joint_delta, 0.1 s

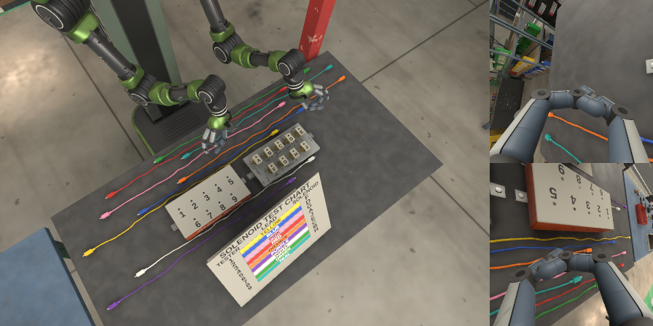R joints -31 22 104 -9 -107 101, 588 -51 922, 44 -59 -68, -2 -76 65, 1, tips 0 -19 146, 12 -21 98, -12 18 147. L joints 12 19 104 2 -98 54, 664 413 921, 56 63 -54, 0 -65 -76, 0, tips 0 19 146, 12 22 98, -12 -18 146. Torso joints 538. Base. Camera 1035 -244 1979, -30 23 -93, 58 81 1

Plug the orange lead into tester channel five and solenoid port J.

R501497504488506508499t500500500i500500501m500501500 L504496504497510516500t500500500i500500499m500499500 B500500500
